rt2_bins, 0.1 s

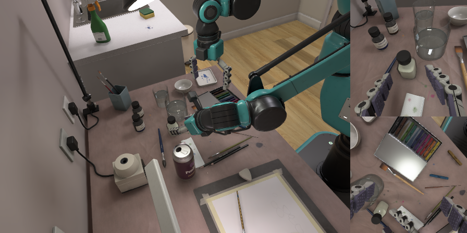R 506 -391 917, 0 0 -100, -22 97 0, 116. L 662 -378 824, 7 -76 -64, -100 -10 0, 66. Camera 948 117 1408, -35 -64 -69, -80 59 -14

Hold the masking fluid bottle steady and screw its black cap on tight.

0 128 128 128 128 128 128 0 124 133 132 128 128 128 36
